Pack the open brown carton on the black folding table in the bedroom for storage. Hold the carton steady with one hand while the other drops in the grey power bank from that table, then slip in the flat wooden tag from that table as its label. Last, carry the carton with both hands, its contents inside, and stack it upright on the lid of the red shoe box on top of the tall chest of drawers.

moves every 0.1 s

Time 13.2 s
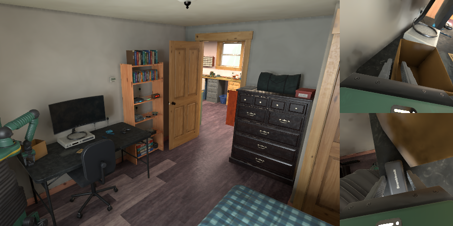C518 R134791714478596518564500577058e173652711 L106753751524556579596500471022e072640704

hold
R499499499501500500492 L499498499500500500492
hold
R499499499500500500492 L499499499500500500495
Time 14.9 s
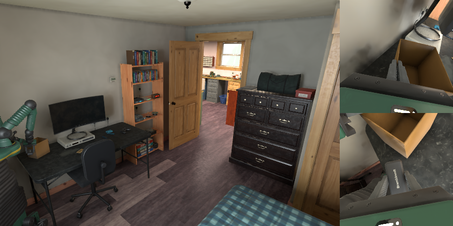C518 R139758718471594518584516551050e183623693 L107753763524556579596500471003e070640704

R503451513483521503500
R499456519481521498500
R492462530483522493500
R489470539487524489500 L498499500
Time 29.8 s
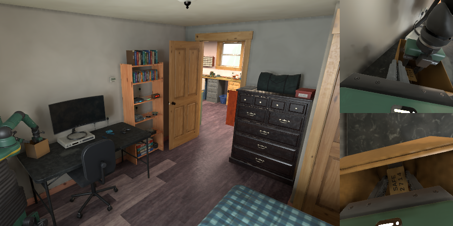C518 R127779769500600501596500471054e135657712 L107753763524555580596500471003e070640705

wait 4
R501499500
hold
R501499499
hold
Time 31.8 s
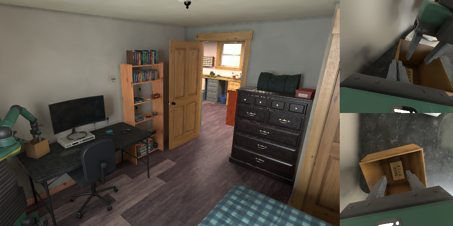C518 R128757769500600501596500470060e136640707 L107753763524555580596500471003e070640705

R507458486505500498492
R511470476509500497500
R517483464513500495496
R521492458515500494500
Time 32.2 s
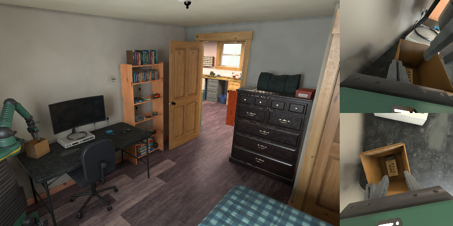C518 R134744757505599517596500470048e135621695 L107753763524555580596500471003e070640705

R519500460515500495500
R516507468512500496500
R512516482508500497500
R508523494504500498500
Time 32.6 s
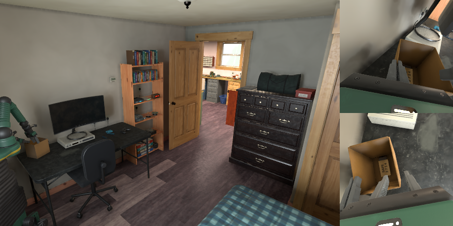C518 R140748747509594532596501471048e131614687 L107753763524555580596500471003e070640705

R505526502
R503523505
R502516504
R500509502
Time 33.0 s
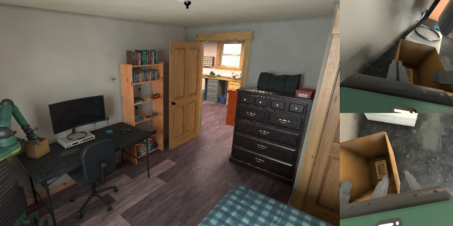C518 R141757749510594532596500471048e129621693 L107753763524555580596500471003e070640705

R500504501
hold
hold
hold
R500498499500500500492
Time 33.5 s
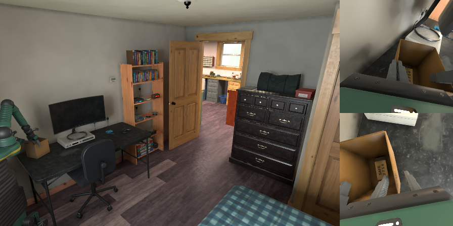C518 R141758749510594532596500471048e129623694 L107753763524555580596500471003e070640705

hold
R500499499500500500492
hold
R500499499500500500492
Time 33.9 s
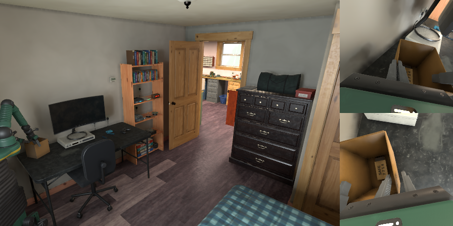C518 R141758749510594532596500471032e129623694 L107753763524555580596500471003e070640705

hold
R500498499500500500492
hold
R500498500500500500493
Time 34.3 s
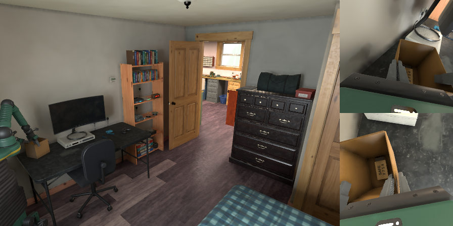C518 R141758749510594532596500471016e129622694 L107753763524555580596500471003e070640705

hold
R500499499500500500497
hold
R501499499500500500497
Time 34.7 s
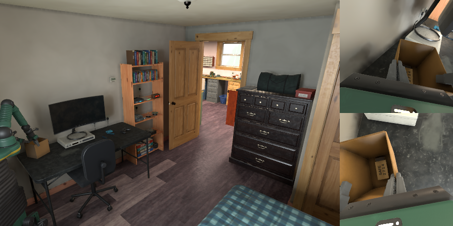C518 R141758749510594532596500471004e129622694 L107753763524555580596500471003e070640705

hold
R501494499 L499493499
R501484499 L499484499
R501471499501500499500 L500470500
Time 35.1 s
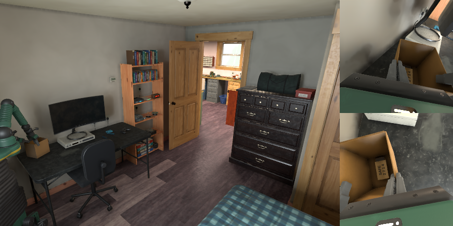C518 R141756749509594531596500471004e130621693 L107751763524556579596500471003e070638704

R501458499 L499458499
R501450501501498500500 L499449499501498500500
R502445503501496500500 L499444499501496500500
R503443505501495500500 L500442500501495500500
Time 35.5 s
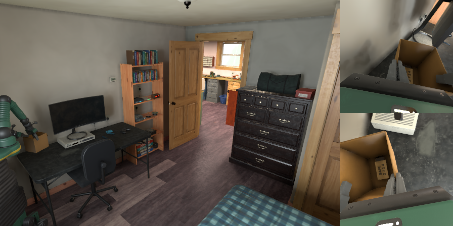C518 R141737750509594532596500473004e135609682 L107732763522556580596500473004e069621693

R503443507501494500500 L499442500501494499500
R503443508501493500500 L499443501501493499500
R503443509501493499500 L499443501501493500500
R503444509501493500500 L499443501501493500500
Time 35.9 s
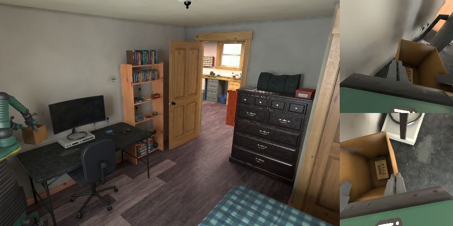C518 R142714754506594533598500482004e142600670 L107709763514556581598501483004e069605675

R503444509501493500500 L499443500501493500500
R503443509501493500500 L499442500501493499500
R502443509501493500500 L499442501501493499500
R502443509501493500500 L499442501501493500500
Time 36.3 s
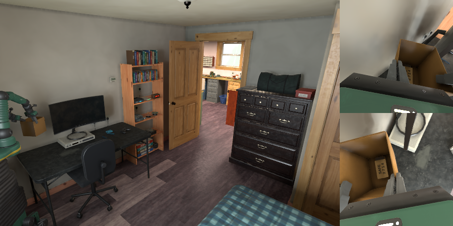C518 R143691757502594533600500493004e148596662 L107687763506557582600500493004e068597659

R502444510501493500500 L499442501502493500500
R501444510501493499500 L499442501502493500500
R501444509500493499500 L499443501502493500500
R501446509500493500500 L500444500501493500500
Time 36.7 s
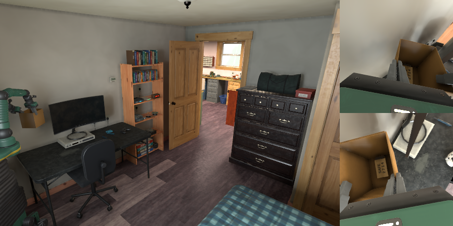C518 R144668762499594534600500503004e149596661 L108664764497556582600500503004e065594650

R501450508500494500500 L500448500501493500500
R501459507501495500500 L500457500502495500500
R500470505501497500500 L499468500502496499500
R500482502501498499500 L499481499
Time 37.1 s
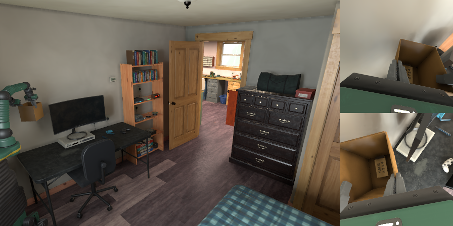C518 R145651765496594533599500511004e150597664 L108646764491557582599500511003e065594648

L499490498
hold
R500499499500500500500 L499497498501500500500
R500499499
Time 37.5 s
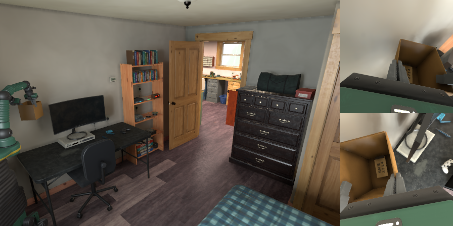C518 R145649765496594534599500511004e150597665 L108645764490556582599500512003e065594648

hold
hold
B499500500
B494496500
